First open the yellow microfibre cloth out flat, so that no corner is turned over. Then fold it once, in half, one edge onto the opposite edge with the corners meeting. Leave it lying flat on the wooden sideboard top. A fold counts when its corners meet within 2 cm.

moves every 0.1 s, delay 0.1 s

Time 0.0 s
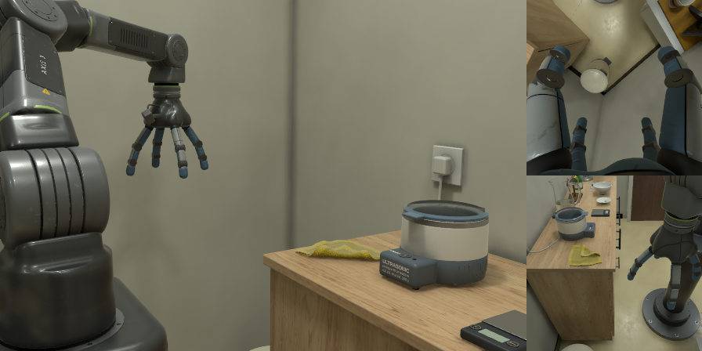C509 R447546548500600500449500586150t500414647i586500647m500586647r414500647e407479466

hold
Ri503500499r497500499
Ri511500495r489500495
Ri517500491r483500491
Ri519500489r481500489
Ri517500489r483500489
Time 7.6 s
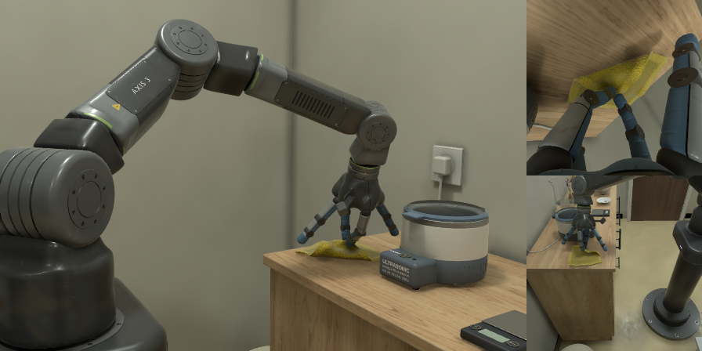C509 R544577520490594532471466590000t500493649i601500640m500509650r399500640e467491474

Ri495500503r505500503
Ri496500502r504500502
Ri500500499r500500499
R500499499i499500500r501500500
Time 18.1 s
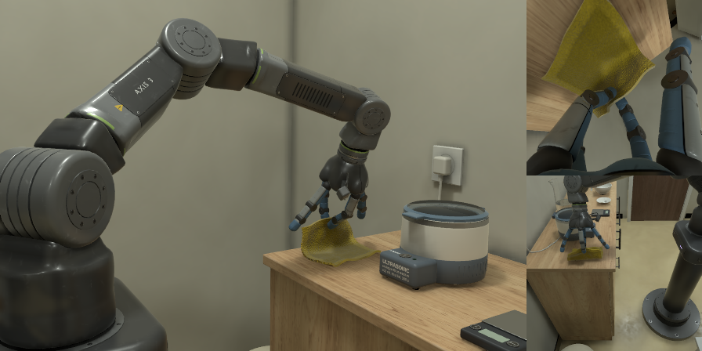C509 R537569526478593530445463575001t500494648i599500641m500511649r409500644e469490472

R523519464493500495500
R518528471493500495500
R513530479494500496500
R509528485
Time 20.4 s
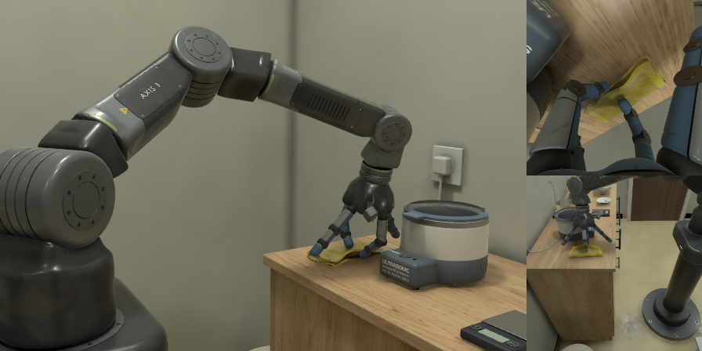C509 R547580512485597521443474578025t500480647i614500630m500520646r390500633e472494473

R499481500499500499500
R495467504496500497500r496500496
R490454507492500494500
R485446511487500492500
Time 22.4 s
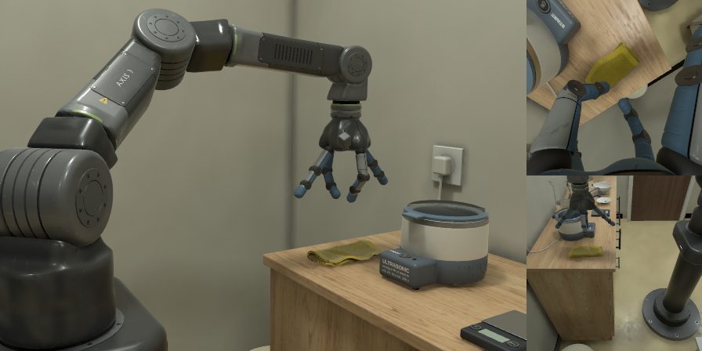C509 R540554516500600500441500581025t500480647i615500629m500520646r385500629e458487475

hold
hold
hold
hold
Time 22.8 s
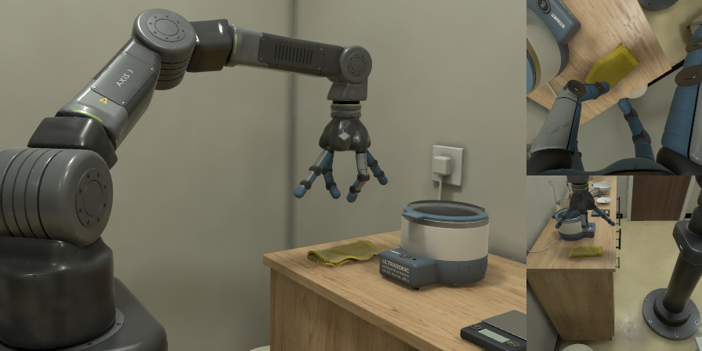C509 R540554516500600500441500581025t500480647i615500629m500520646r385500629e458487475

done
